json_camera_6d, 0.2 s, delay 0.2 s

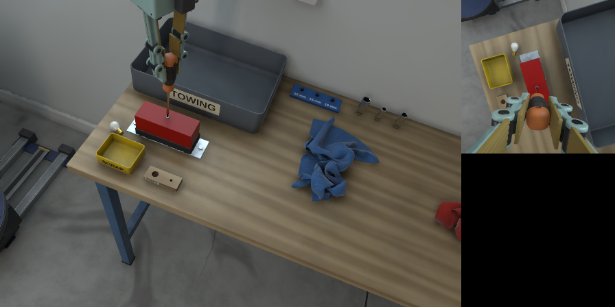R -138 -192 813, -12 57 81, 70 -53 48, 31. Camera 825, 12 -57 -81
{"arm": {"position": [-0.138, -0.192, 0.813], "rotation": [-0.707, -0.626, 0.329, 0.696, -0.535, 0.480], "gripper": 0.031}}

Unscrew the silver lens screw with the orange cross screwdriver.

{"arm": {"position": [-0.141, -0.193, 0.816], "rotation": [-0.987, -0.153, -0.042, 0.101, -0.809, 0.580], "gripper": 0.022}}
